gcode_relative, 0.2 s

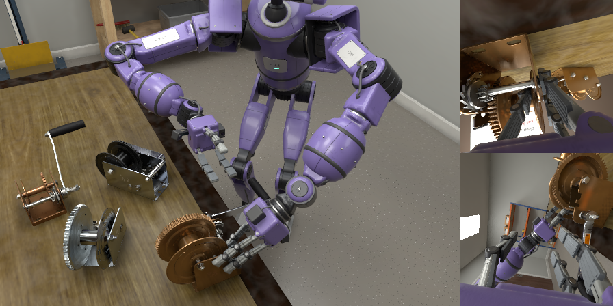R 649 -4 204, 73 69 0, 0 0 -100, 80. L 860 74 90, 61 -59 -53, 70 71 1, 21. Camera 1415 275 907, -73 -25 -64, -32 95 1

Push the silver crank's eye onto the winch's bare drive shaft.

T2 G91 G1 X2.0 Y-1.1 Z-0.5 A-0.3 B-0.2 C6.3 S0.0
